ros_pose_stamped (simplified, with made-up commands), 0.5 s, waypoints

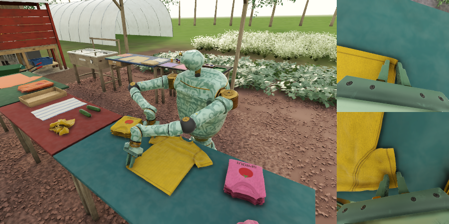R 391 -148 14, -1 1 -100, 70 -72 -1, 21. L 665 -14 17, 45 8 -89, 21 -98 2, 20. Base. Camera 993 723 786, -58 -66 -48, -75 67 -2
right_pose: {position: {x: 0.3912, y: -0.1482, z: 0.0141}, orientation: {x: -0.927, y: -0.376, z: 0.002, w: 0.005}}
right_gripper: {position: 0.0211}
left_pose: {position: {x: 0.6649, y: -0.0143, z: 0.0173}, orientation: {x: -0.966, y: -0.104, z: -0.235, w: 0.015}}
left_gripper: {position: 0.0200}
base: {forward: 0.0000, left: 0.0000, turn_left: 0.000}

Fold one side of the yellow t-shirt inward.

right_pose: {position: {x: 0.3872, y: -0.1441, z: 0.0116}, orientation: {x: -0.926, y: -0.376, z: 0.003, w: 0.004}}
right_gripper: {position: 0.0107}
left_pose: {position: {x: 0.6640, y: -0.0074, z: 0.0137}, orientation: {x: -0.967, y: -0.104, z: -0.231, w: 0.014}}
left_gripper: {position: 0.0098}
base: {forward: -0.0001, left: 0.0000, turn_left: 0.000}
